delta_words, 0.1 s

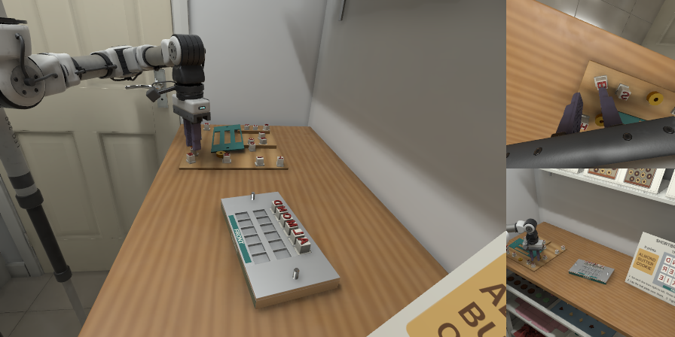R -144 259 636, 1 100 0, -63 1 77, 26. Base. Camera 329, 2 45 89, 100 -5 0

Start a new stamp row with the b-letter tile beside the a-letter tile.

R left 13 down 14 away 14 cw 6 B500500500
